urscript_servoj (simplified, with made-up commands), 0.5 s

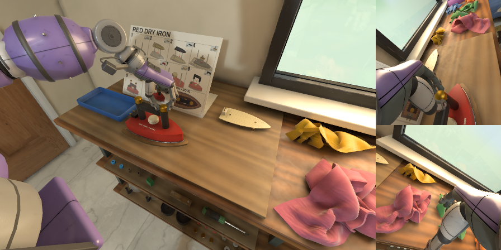R joints 100 61 -46 134 64 -99 61, 461 -202 218, 0 0 -100, 100 0 0, 96, tips 15 -12 123, 21 106 124, 4 106 125, -13 107 122. L joints 143 95 -107 109 106 -60 -30, 443 388 146, -1 1 -100, -77 64 1, 17, tips 16 -31 124, 24 -63 125, 6 -62 125, -10 -43 55. Torso joints 332. Base. Head 41 43. Camera 174 54 457, 55 48 -68, 65 -76 0
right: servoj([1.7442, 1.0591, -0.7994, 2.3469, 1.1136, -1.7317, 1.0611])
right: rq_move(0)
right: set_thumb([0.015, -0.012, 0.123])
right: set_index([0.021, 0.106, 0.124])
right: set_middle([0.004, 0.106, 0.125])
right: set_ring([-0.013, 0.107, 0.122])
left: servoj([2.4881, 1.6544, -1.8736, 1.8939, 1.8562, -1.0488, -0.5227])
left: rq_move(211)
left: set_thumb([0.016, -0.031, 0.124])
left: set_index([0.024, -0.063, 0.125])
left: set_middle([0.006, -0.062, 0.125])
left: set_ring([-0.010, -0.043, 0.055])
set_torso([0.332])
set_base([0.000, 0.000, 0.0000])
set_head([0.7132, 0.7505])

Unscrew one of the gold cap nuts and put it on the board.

right: servoj([1.7529, 1.0550, -0.7969, 2.3458, 1.1182, -1.7395, 1.0614])
left: servoj([2.4421, 1.6580, -1.8214, 2.2422, 1.0606, -1.2378, 0.9794])
left: rq_move(249)
left: set_thumb([0.016, -0.046, 0.119])
left: set_index([0.022, -0.054, 0.122])
left: set_middle([0.005, -0.054, 0.122])
set_torso([0.329])
set_head([0.7120, 0.7512])
